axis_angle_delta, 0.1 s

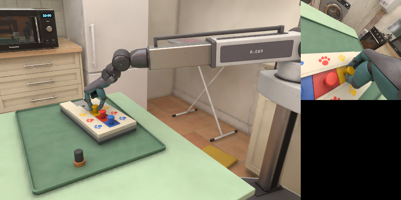R 800 -254 67, 0 -2 -100, 87 -49 1, 15, tips 15 31 121, 24 62 123, 6 60 122, -8 29 64, -17 31 56. Camera 886 647 470, -31 -87 -38, -94 33 2

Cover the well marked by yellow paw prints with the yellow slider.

position: 0.0 0.0 0.0; rotation: 0.96 -0.11 0.26 0.1; gripper: 1.5; thumb: 0.0 -0.1 0.0; index: 0.0 0.1 0.0; middle: 0.0 0.1 0.0; ring: 0.0 0.0 0.1; little: 0.0 0.0 0.0
